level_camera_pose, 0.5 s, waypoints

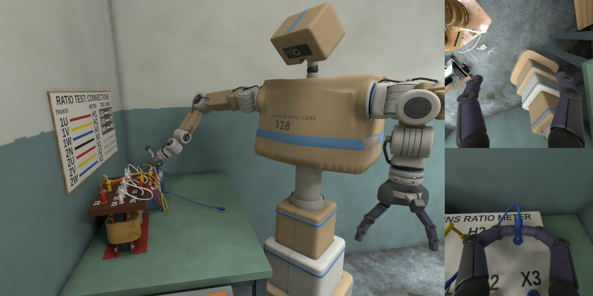R -450 408 1206, -83 56 -3, -5 -2 100, 6, tips 0 -12 130, 0 10 131. L 391 349 497, 0 100 0, -96 0 28, 126, tips 0 75 146, 0 -74 147. Base. Camera 531, -1 23 97, 100 3 0
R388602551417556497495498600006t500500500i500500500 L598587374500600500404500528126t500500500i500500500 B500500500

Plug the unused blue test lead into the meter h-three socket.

R391603551417556497495498600000t500517488i500474480
